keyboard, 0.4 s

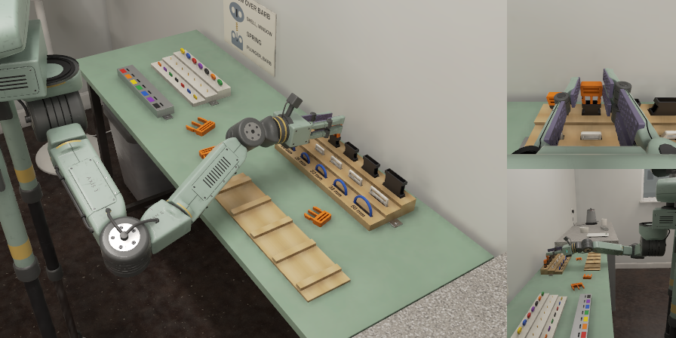R 188 793 1249, 84 17 52, 53 0 -85, 33. Base. Camera 901, 0 60 80, 100 0 0

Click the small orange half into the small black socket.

> d1 f9 x8
